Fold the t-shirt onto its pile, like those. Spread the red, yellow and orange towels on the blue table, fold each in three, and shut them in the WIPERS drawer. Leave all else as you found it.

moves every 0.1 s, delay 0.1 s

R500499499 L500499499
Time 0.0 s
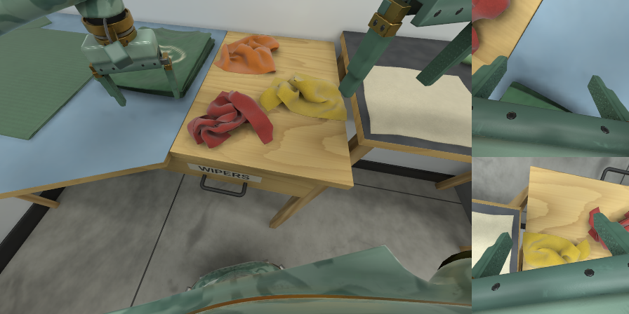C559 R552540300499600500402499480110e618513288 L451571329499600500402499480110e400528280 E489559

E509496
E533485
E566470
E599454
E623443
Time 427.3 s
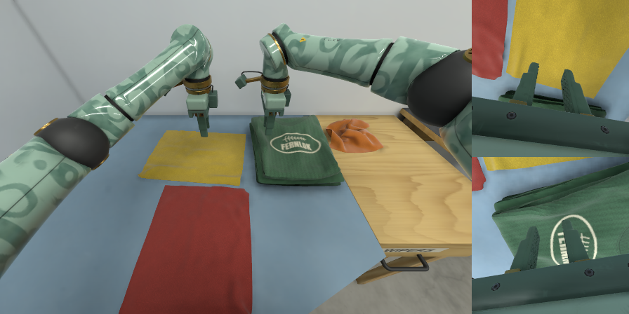C546 R524583359500600501500499600032e571526304 L477583357500600500499500600032e433550304 E500546

B500497500
B500497500
hold
B501498500
hold
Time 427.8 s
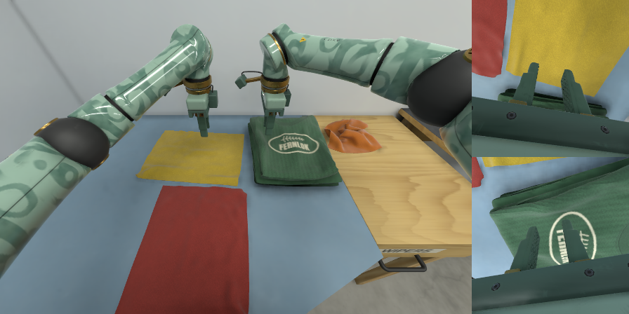C546 R524583359500600501500499600032e571526303 L477583357500600500499500600032e433550304 E500546

B500498500
hold
hold
hold
hold
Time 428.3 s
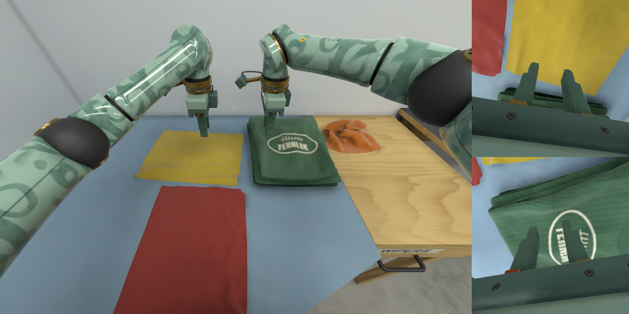C546 R524583359500600501500499600032e571526304 L476583357500600500499500600032e433550304 E500546

B500499500
B501497500
B501496500
B501495500
B501494500
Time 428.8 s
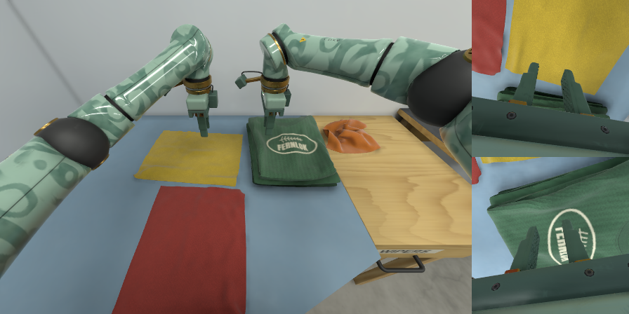C546 R524583359500600501500499600032e571526303 L477583357500600500499500600032e433550304 E500546

B501493500
B501492500
B501491500
B502490500
B502490500
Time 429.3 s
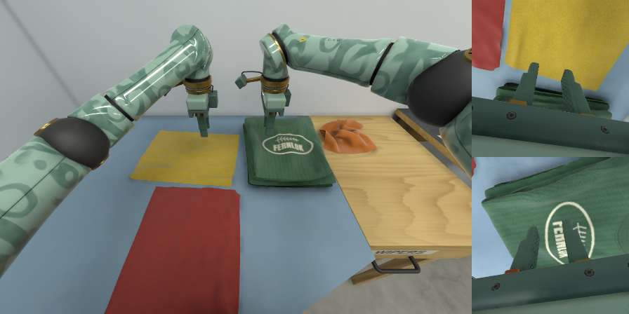C546 R524583359500600501500499600032e571526303 L477583357500600500499500600032e433550304 E500546

B502490500
B502490500
B501490500
B501490500
B502490500
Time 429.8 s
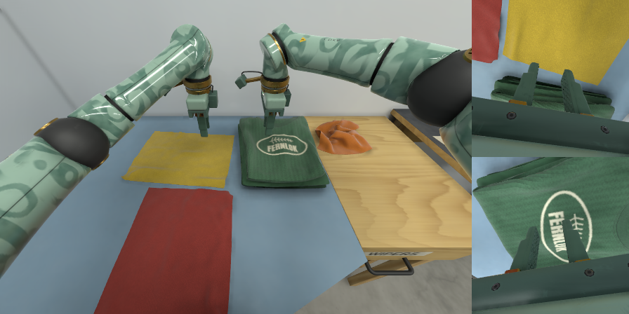C546 R524583359500600501500499600032e571526303 L477583357500600500499500600032e433550304 E500546

B502491500
B501492500
B501492500
B501493500
B501495500
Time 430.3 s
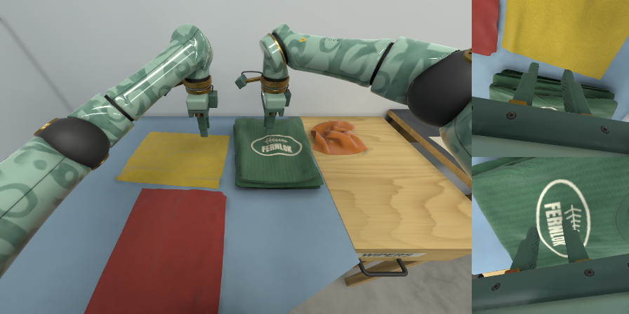C546 R524583359501600501500499600032e571526303 L477583357500600500499500600032e433550304 E500546

B501496500
hold
hold
B500496500
B502489500
